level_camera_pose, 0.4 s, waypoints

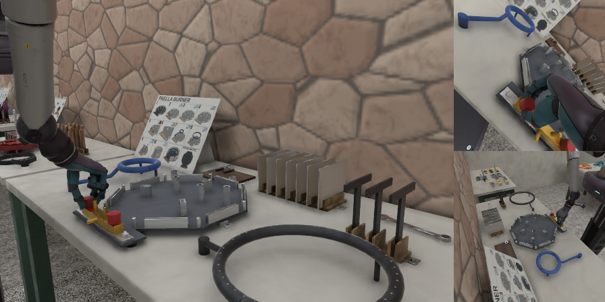R -353 313 863, 0 100 1, 53 0 85, 20, tips 14 29 124, 24 63 124, 6 64 124, -11 43 56, -22 42 51. Base. Camera 1189, 0 22 98, 100 2 0
R412578466500600501553500585020t500500500i500500500m500500500r500500500l500500500 B500500500

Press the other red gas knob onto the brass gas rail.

R412577465500600500553500585006t502514496i498494499m500493498l501499500
